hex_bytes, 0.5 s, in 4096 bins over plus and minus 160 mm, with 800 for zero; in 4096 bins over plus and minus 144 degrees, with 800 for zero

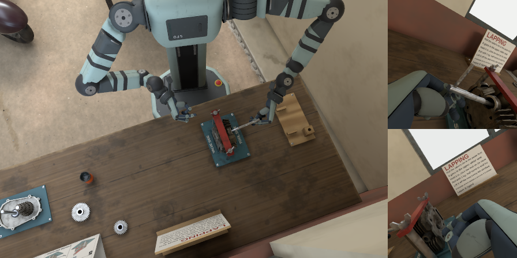R -27 1234 457, 97 17 -16, -16 1 -99, 0, tips 17 37 67, 15 40 104, 5 37 62, -8 34 55. L 199 1228 423, -91 30 -30, -37 -23 90, 0, tips 13 -52 97, 18 -36 103, 4 -25 95, -9 -37 46. Base. Camera 1335, -2 95 31, 100 2 0

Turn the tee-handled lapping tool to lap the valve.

7FC80A7FC800800800FFF80080080080080080080080080080080080084D78E7F88038009E0FFF800800800800800800800800800800800800800800800
